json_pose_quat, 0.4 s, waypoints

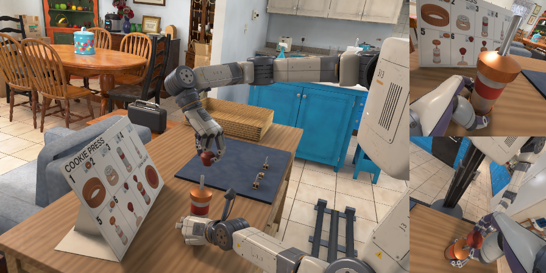R 517 -105 260, -1 -1 -100, -84 54 0, 37, tips 14 21 124, 24 74 125, 6 73 125, -10 42 56, -22 41 51. L 525 -85 19, -4 -74 -67, -100 5 0, 58, tips 15 -10 124, 24 -84 125, 6 -84 125, -11 -43 56, -22 -42 51. Base. Camera 483 718 656, 5 -92 -38, -99 -9 8
{"right": {"position": [0.517, -0.105, 0.260], "rotation": [0.005, 0.479, -0.878, 0.000], "gripper": 0.037, "thumb": [0.014, 0.021, 0.124], "index": [0.024, 0.074, 0.125], "middle": [0.006, 0.073, 0.125], "ring": [-0.010, 0.042, 0.056], "little": [-0.022, 0.041, 0.051]}, "left": {"position": [0.525, -0.085, 0.019], "rotation": [0.295, 0.630, -0.662, 0.280], "gripper": 0.058, "thumb": [0.015, -0.010, 0.124], "index": [0.024, -0.084, 0.125], "middle": [0.006, -0.084, 0.125], "ring": [-0.011, -0.043, 0.056], "little": [-0.022, -0.042, 0.051]}, "base": [0.000, 0.000, 0.000]}

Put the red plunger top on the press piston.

{"right": {"position": [0.525, -0.089, 0.243], "rotation": [0.002, 0.479, -0.878, 0.001], "gripper": 0.022, "thumb": [0.016, 0.038, 0.121], "index": [0.023, 0.065, 0.124], "middle": [0.006, 0.066, 0.123], "little": [-0.021, 0.041, 0.051]}, "left": {"rotation": [0.296, 0.630, -0.662, 0.280], "gripper": 0.043, "thumb": [0.016, -0.041, 0.118], "index": [0.022, -0.068, 0.123], "middle": [0.005, -0.070, 0.122]}}
